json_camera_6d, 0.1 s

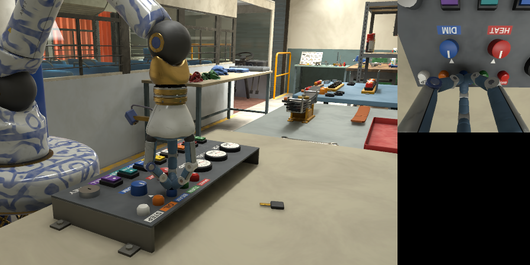R -50 92 653, 0 97 23, 86 -12 50, 0, tips 0 -8 144, 7 4 144, -6 4 144. Base. Camera 322, 1 -97 -24
{"arm": {"position": [-0.050, 0.092, 0.653], "rotation": [-0.518, -0.197, 0.833, 0.856, -0.116, 0.504], "gripper": 0.000, "thumb": [0.000, -0.008, 0.144], "index": [0.007, 0.004, 0.144], "middle": [-0.006, 0.004, 0.144]}, "base": [0.000, 0.000, 0.000]}

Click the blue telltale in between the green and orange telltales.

{"arm": {"position": [-0.047, 0.084, 0.652], "rotation": [-0.514, -0.211, 0.831, 0.858, -0.110, 0.502], "gripper": 0.000, "thumb": [0.000, -0.002, 0.143], "index": [0.000, 0.000, 0.140], "middle": [0.002, -0.001, 0.140]}, "base": [0.000, 0.000, 0.000]}
